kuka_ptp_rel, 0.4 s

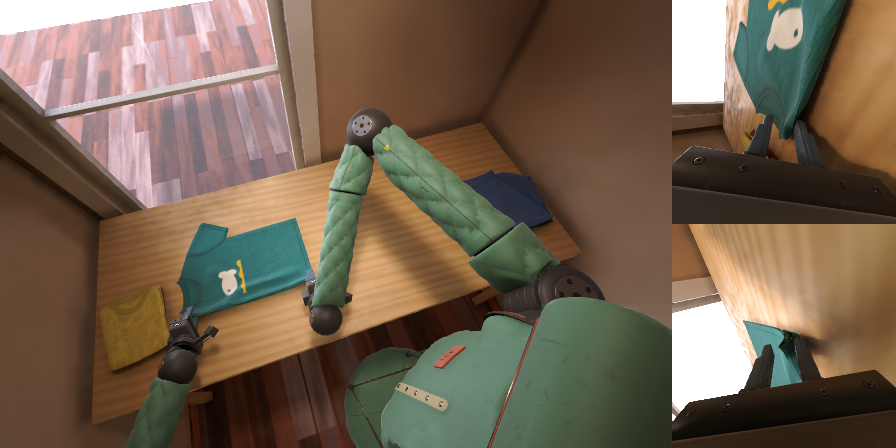R joints 95 12 -128 130 -136 106 64, 561 -22 36, 70 -36 -61, -54 29 -79, 30. L joints 58 71 -82 120 33 -32 -43, 741 318 37, 70 -36 -62, -55 28 -79, 30. Torso joints 660. Base. Camera 284 154 1001, 33 -34 -88, -72 -69 0

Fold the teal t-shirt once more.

R: PTP_REL {A1 1.32, A2 -2.31, A3 -0.12, A4 1.19, A5 2.99, A6 -0.22, A7 2.87}
L: PTP_REL {A1 0.21, A2 2.20, A3 -0.25, A4 1.97, A5 1.08, A6 -0.23, A7 -0.65}
